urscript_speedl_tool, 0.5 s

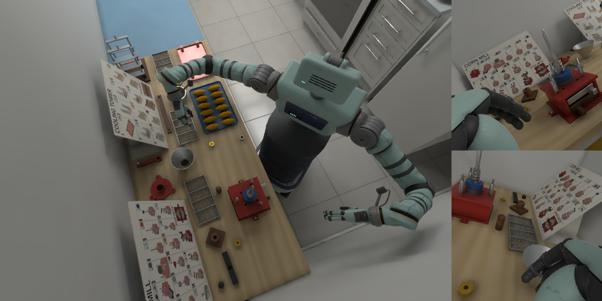R -186 893 526, 40 91 -6, -11 -1 -99, 23, tips 13 14 104, 13 64 105, 6 36 62. L 376 865 117, -32 91 27, 93 24 28, 63, tips 12 -2 105, 18 -77 106, 3 -77 105. Base. Camera 1047, -3 92 39, 100 3 0

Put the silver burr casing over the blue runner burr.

speedl(in_tool([-0.133, -0.199, 0.004, -0.11, 0.00, 0.26]), a=5) # right
rq_move(182) # right
set_thumb([0.000, 0.000, 0.000]) # right
set_index([0.000, 0.000, 0.000]) # right
set_middle([0.000, 0.000, 0.000]) # right
speedl(in_tool([0.000, 0.000, 0.000, 0.00, 0.00, 0.00]), a=5) # left
rq_move(55) # left
set_thumb([0.000, 0.000, 0.000]) # left
set_index([0.000, 0.000, 0.000]) # left
set_middle([0.000, 0.000, 0.000]) # left
set_base([0.000, 0.000, 0.000])
